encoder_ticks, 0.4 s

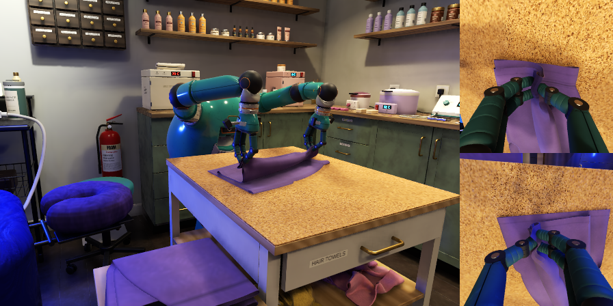R joints 129 74 -83 58 -78 102 25, 625 -401 868, -7 1 -100, -98 21 7, 0, tips 0 -7 143, 12 8 145, -12 7 145. L joints 140 29 -98 42 -59 101 30, 609 30 843, -22 5 -97, 95 -20 -23, 2, tips 0 9 143, 12 -11 146, -12 -9 145. Torso joints 269. Base. Camera 1267 -1100 1102, -70 68 -22, 70 72 1
3516,2892,1105,2702,1157,3214,2330,0,0,-7,143,12,8,145,-12,7,145,3642,2375,936,2529,1381,3200,2390,2,0,9,143,12,-11,146,-12,-9,145,269,0,0,2048

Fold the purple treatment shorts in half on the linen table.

3596,3005,1130,2902,1168,3246,2441,0,0,10,134,12,-6,139,-12,-6,139,3683,2451,950,2671,1388,3180,2457,0,0,-8,134,12,4,139,-12,5,139,268,0,0,2048
